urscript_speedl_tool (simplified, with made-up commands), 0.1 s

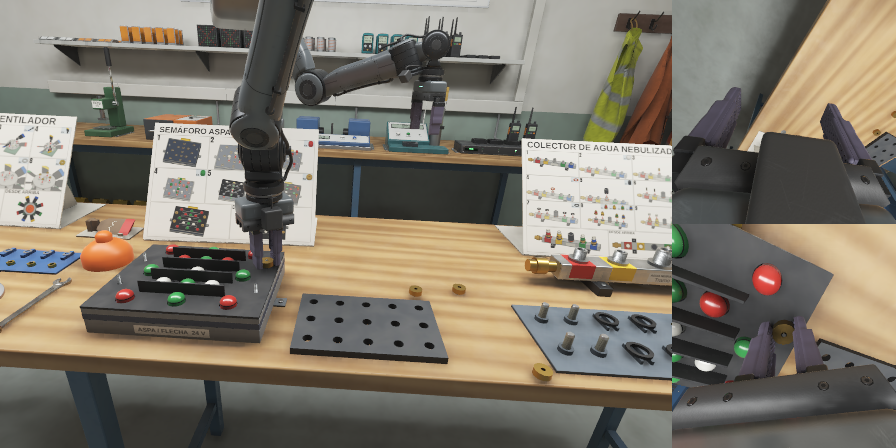R -119 330 616, 0 100 0, 86 0 50, 24. L 255 128 1056, 0 100 0, 31 0 -95, 94. Base. Camera 399, 2 38 93, 100 -4 0

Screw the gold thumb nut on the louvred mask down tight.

right: speedl(in_tool([0.000, 0.000, 0.000, 0.00, 0.00, 0.00]), a=5)
right: rq_move(149)
left: speedl(in_tool([0.000, 0.000, 0.000, 0.00, 0.00, 0.00]), a=5)
left: rq_move(0)
set_base([0.000, 0.000, 0.00])
